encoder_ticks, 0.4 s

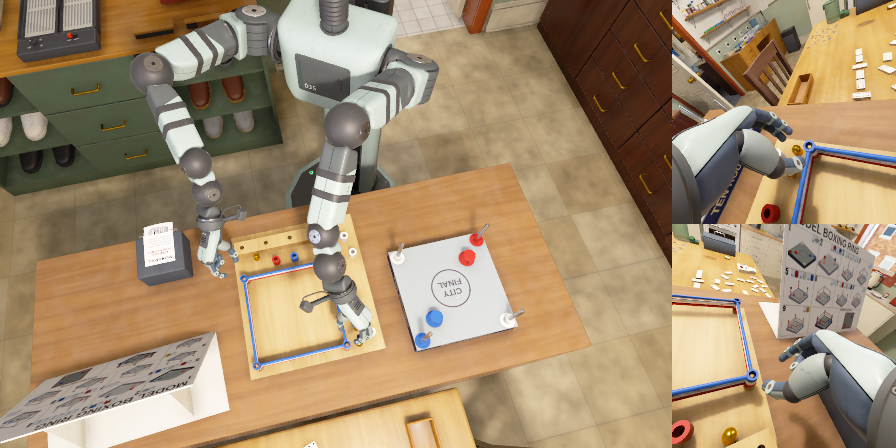R joints 108 26 60 92 35 16 -7, 619 -53 97, 8 46 -88, 99 -17 0, 20, tips 13 17 104, 13 63 105, 5 36 63, -8 34 56. L joints 119 -14 -11 76 22 -23 84, 654 284 87, 34 -5 -94, -17 -99 0, 33, tips 12 -17 104, 20 -62 105, 5 -62 105, -9 -34 55. Torso joints 756. Base. Camera 829 333 1137, -37 -16 -92, -38 92 -1
3275,2346,2735,3089,2443,2227,1970,20,13,17,104,13,63,105,5,36,63,-8,34,56,3405,1887,1921,2915,2303,1790,3005,33,12,-17,104,20,-62,105,5,-62,105,-9,-34,55,756,0,0,2048

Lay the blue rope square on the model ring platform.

3262,2339,2731,3100,2432,2253,1979,21,13,16,104,13,63,105,5,36,63,-8,34,56,3406,1887,1920,2916,2302,1791,3004,33,12,-17,104,20,-61,105,5,-62,105,-9,-34,55,756,0,0,2048
